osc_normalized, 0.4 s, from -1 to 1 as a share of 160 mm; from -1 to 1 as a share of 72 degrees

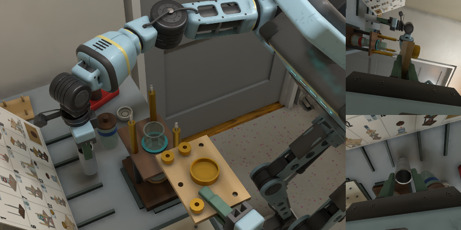R 697 -194 126, 0 0 -100, 1 -100 0, 41. L 546 161 308, 24 -97 0, -1 0 100, 10. Camera 793 544 1066, -28 -59 -75, -90 43 -1

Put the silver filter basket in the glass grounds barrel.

[-0.198, -0.035, 0.500, 0.000, 0.000, 0.000, 0.44, 0.000, 0.000, 0.000, 0.000, 0.000, 0.000, 1.00]
